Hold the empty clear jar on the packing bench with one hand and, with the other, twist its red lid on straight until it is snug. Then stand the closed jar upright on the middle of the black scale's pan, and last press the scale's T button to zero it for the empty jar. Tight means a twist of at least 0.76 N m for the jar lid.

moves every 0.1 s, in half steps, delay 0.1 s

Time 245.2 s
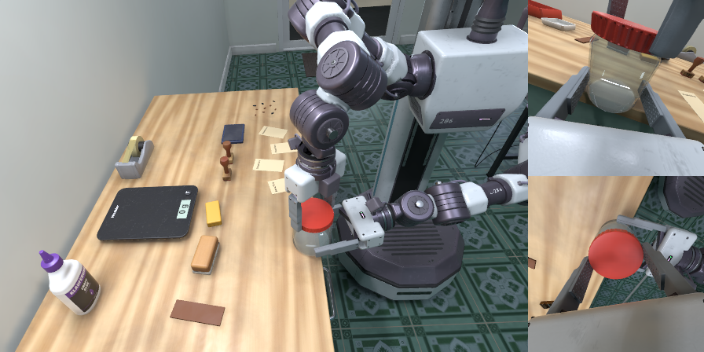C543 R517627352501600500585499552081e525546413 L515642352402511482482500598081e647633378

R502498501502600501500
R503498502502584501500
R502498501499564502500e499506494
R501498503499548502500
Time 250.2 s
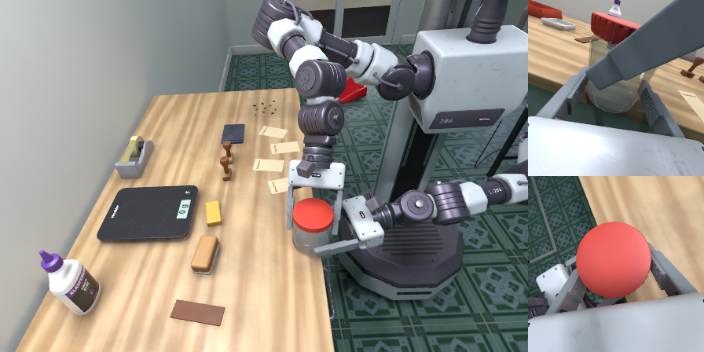C543 R517636349488579439402500519083e505560447 L515642352402511482482500598081e647633378

hold
hold
hold
R501496503 L505496503
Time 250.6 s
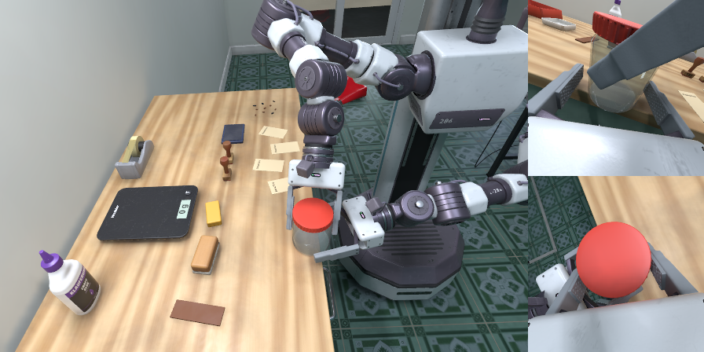C543 R517636349488579439402500519083e505560447 L515642351402511482482500598104e647633378

R495484504500504500500 L518496505
R487470506501508498500 L536494506
R475448510503514499500 L562490514
R458434514504518498500 L585484516
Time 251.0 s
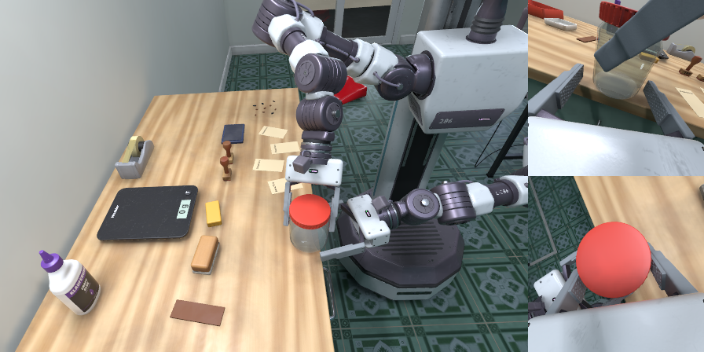C543 R514632349487579440402500522083e505559448 L519642352402511482482500598104e651634377

R438432520506524499500 L598478517
R417442526507528497500 L601470520
R399462528506530499500 L599466520
R394484529503528499500 L588464518
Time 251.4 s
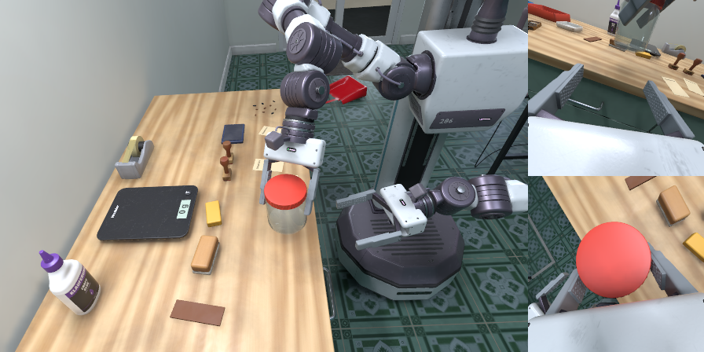C543 R500620353479582446408501538083e510552452 L539637356402511482482500598104e670637371

R390496532503528499500 L568470512
R390498532502528501500 L547478508
R390498532503528502500 L525488506
R390500532503528502500
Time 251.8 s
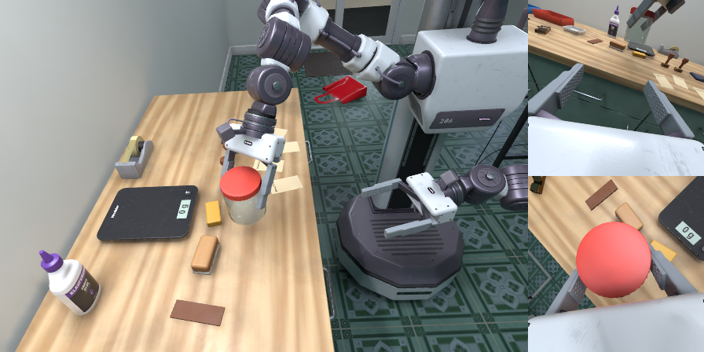C543 R478619359469583453417501556083e509553453 L551632358402511482482500598104e683635368

R390500532501526503500
R388500531500528504500 L502496501
R390498532500528504500
R390496532500528504500
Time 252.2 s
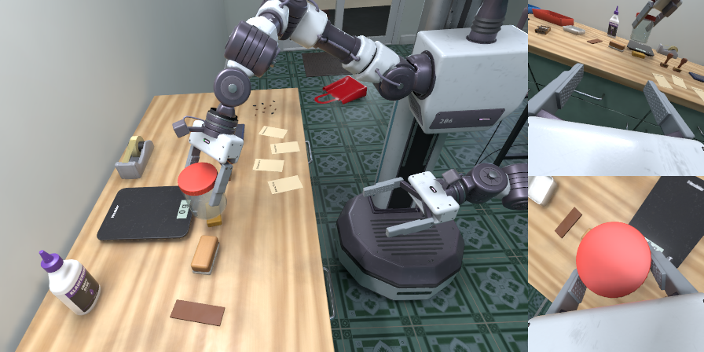C543 R455619364460583461429500570083e508555450 L551632358402511482482500598104e684635368

R392496531497526505500
R391498530497526505500
R395504530497526505500
R402512528497524508500
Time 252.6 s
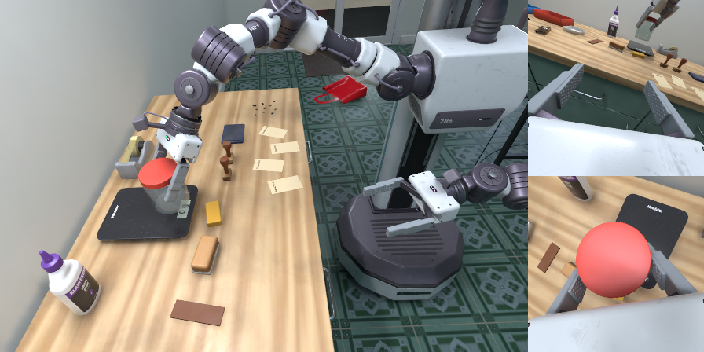C543 R432619370452582467443500582083e507557443 L551632358402511482482500598104e684635368

R417520523497522508500
R429526521496520507500
R449526517497516505500
R465522513498510503500
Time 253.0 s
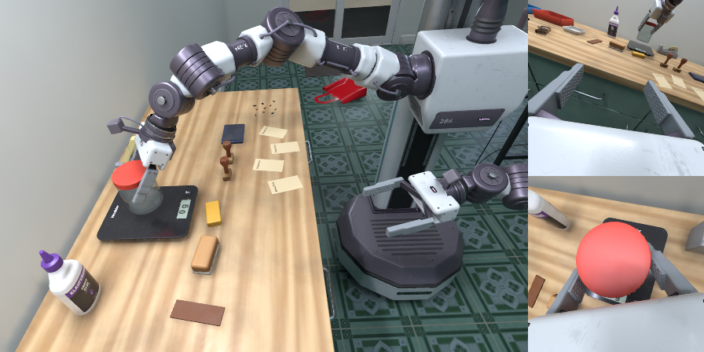C543 R416624374445579474456500590083e505564433 L551632358402511482482500598104e684635368

R484510506
R495502504499502502500
hold
hold
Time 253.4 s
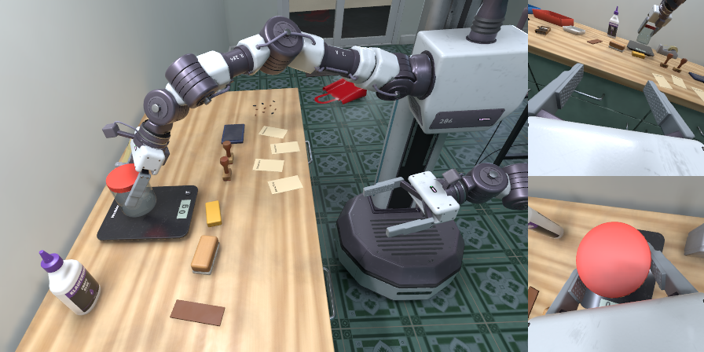C543 R412626375443578475459500591083e504567430 L551632358402511482482500598104e685635368

hold
R505508503
R506518502
R505526503
R503522502500500500521
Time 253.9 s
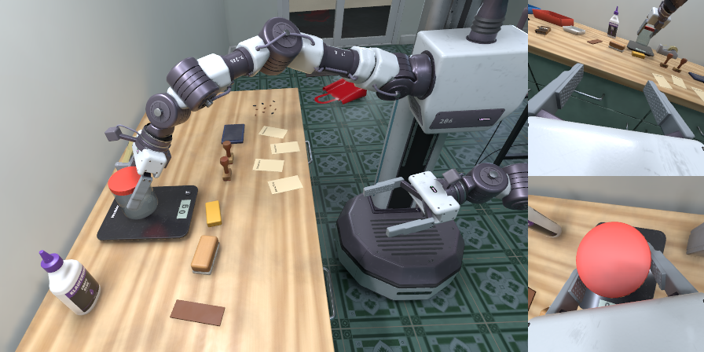C543 R412629375443578475459500591083e504568431 L551632358402511482482500598104e685635368

R503514502
hold
hold
hold
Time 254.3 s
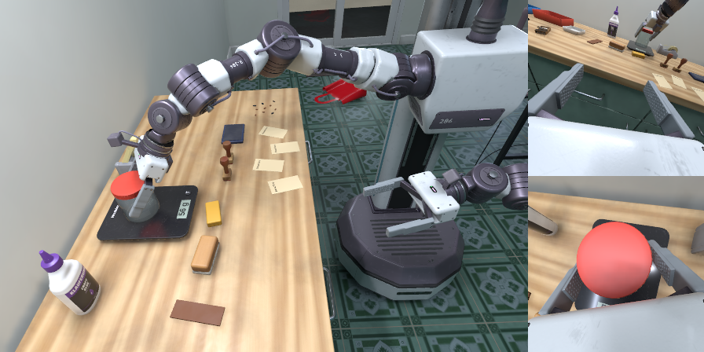C543 R412632375443578475459499591103e503569431 L551632358402511482482500598104e685635368

hold
R504494505
R512482508
R521464511
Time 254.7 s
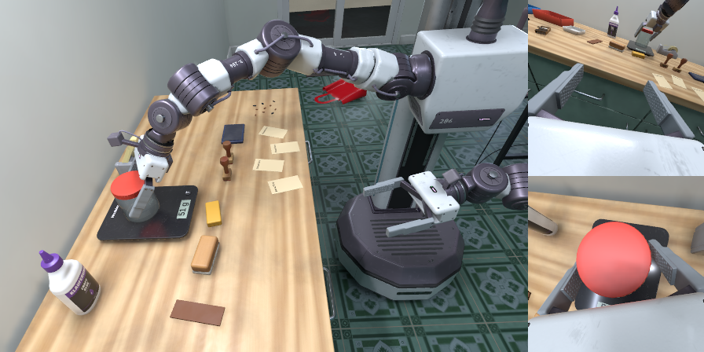C543 R412631375443579475459500591104e503569432 L551632358402511482482500598104e685635368

R535436515
R547420523500500500489 L503498502
R567426533
R581452544501500498460
